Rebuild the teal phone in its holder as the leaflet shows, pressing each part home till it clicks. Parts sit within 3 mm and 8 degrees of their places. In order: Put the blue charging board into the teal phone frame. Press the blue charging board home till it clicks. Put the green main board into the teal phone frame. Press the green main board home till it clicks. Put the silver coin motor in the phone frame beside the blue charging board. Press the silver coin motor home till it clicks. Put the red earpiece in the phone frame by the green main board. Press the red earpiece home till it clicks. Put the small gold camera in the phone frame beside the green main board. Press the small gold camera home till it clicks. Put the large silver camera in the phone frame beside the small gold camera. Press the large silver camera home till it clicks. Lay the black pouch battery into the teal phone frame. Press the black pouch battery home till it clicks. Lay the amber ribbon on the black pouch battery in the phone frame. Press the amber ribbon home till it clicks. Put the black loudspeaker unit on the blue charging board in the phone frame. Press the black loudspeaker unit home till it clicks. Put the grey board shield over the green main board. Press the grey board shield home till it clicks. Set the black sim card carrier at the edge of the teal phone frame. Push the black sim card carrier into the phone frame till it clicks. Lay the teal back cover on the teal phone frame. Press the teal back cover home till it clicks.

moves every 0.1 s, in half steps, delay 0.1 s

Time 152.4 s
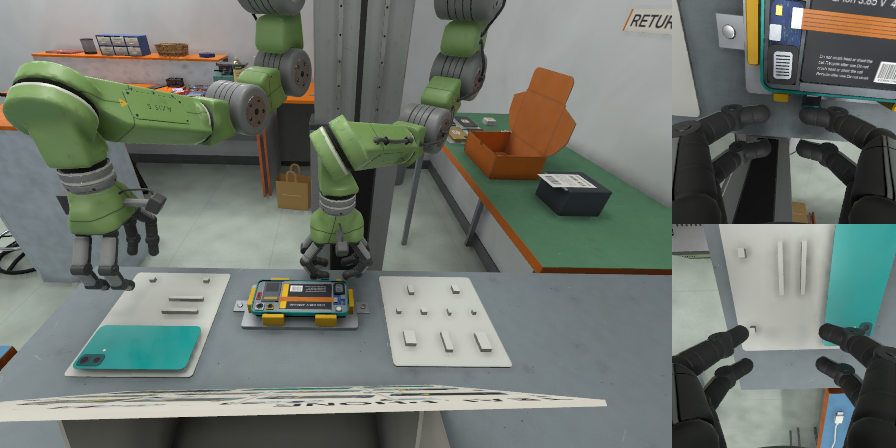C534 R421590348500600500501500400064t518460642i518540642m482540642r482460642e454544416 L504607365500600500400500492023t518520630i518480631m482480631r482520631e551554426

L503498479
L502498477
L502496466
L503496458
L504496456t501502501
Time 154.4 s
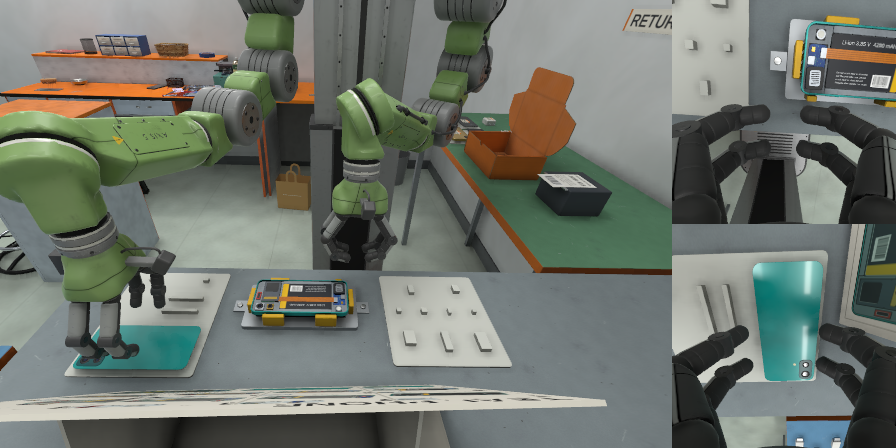C534 R432597325500600501501501400064t518460642i518540642m482540642r482460642e455543398 L516595363500597477400499495025t519521631i518480631m482480631r482520631e560555437

L573488493447504496500
L564492493461502498500
L553496493477502498500
L536500494487502499500
L521502496494500499500
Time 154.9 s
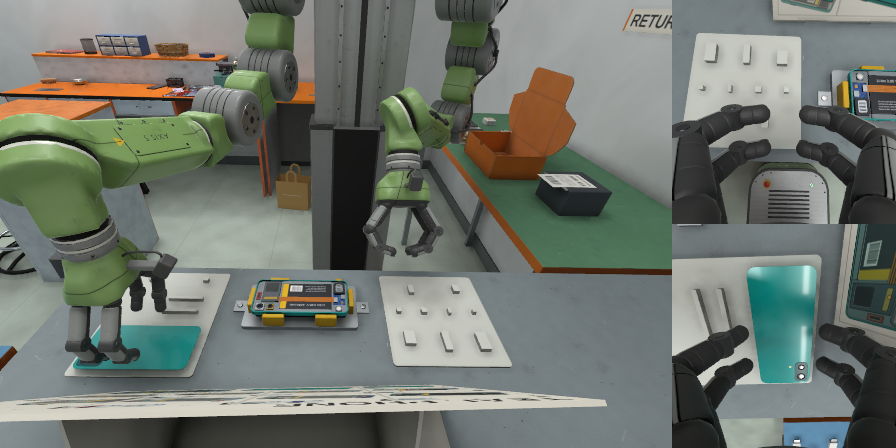C534 R433597324500600500501500400064t518460642i518540642m482540642r482460642e455543397 L535591359500580440400499499024t519520631i518480631m482480631r482520631e576560460

L512502499496500498500
hold
hold
hold
hold
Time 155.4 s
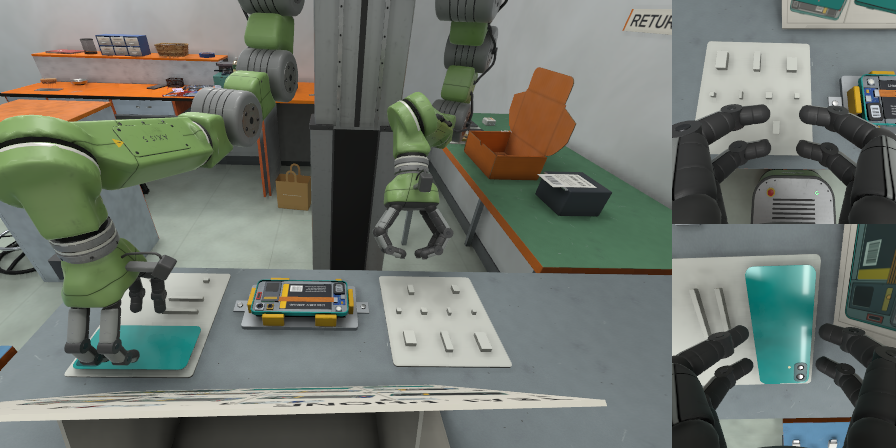C534 R433597324500600500501500400064t518460642i518540642m482540642r482460642e455543397 L537591358500579438400500499024t519520631i518480631m482480631r482520631e577560461

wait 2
L501500503
hold
R503498503
hold
R502500501
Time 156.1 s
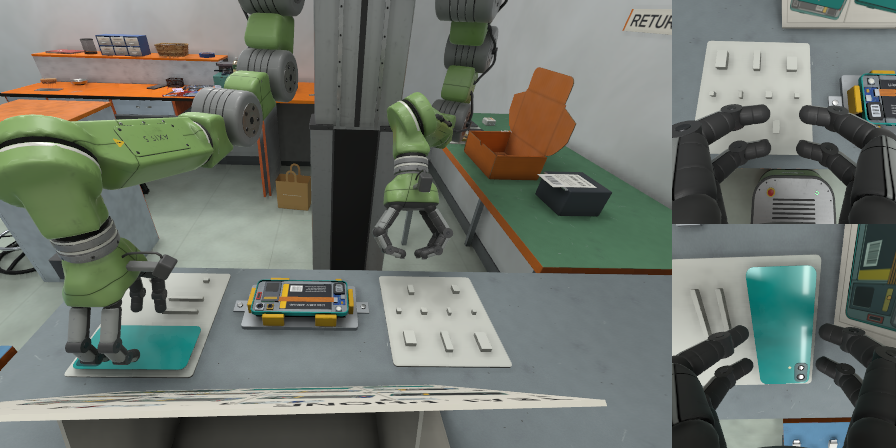C534 R433597324500600500501500400064t518460642i518540642m482540642r482460642e455543397 L537592358500579438400500499024t519520631i518480631m482480631r482520631e577560461

R499508502
R497518503
R497526503
R495528502
R497526503
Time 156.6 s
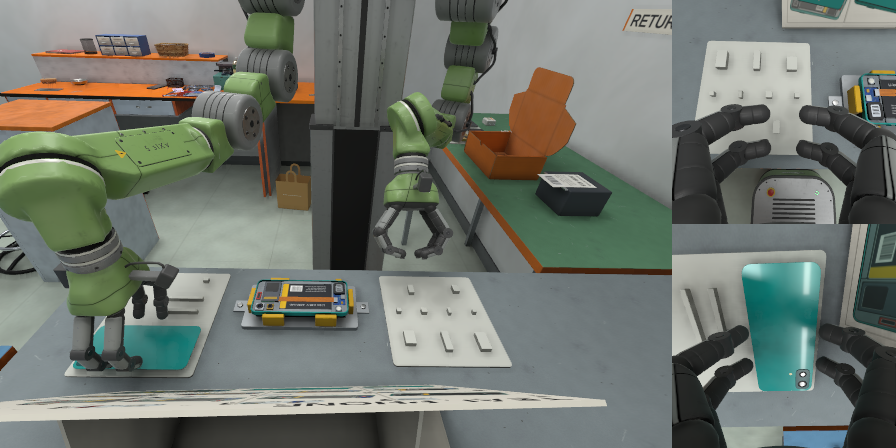C534 R432602324500600500501500400064t518460642i518540642m482540642r482460642e455545398 L537592358500579438400500499024t519520631i518480631m482480631r482520631e577560461

R498520504
R498512504
R501506503500498500500
R501504503
Rt500499499
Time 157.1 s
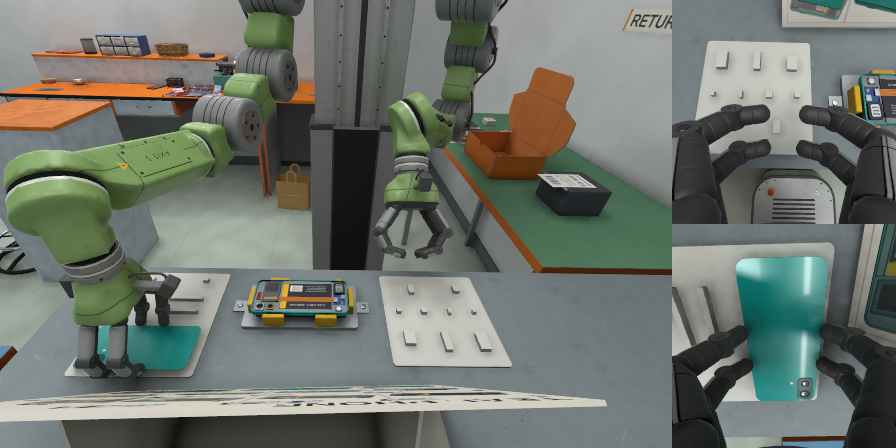C534 R432606324500600500501500400064t518460642i518540642m482540642r482460642e454546398 L537592359500579438400500499024t519520631i518480631m482480631r482520631e577560461

hold
Rt500504495i500496494m500496494r500504494
Rt500504499i500496500m500496500r500504500
Rt500506499i500491499m500491499r500509499
Rt500505500i500491500m500491500r500509500
R501500503
